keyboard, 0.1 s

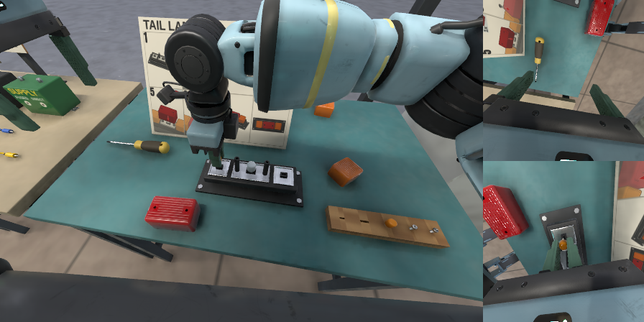R -53 298 242, -1 100 0, 16 0 99, 15. L -281 149 242, 0 100 0, -15 0 -99, 110. Base. Head 4 52. Camera 384, 0 79 62, 100 0 0

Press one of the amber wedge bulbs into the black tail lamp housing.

R> x5
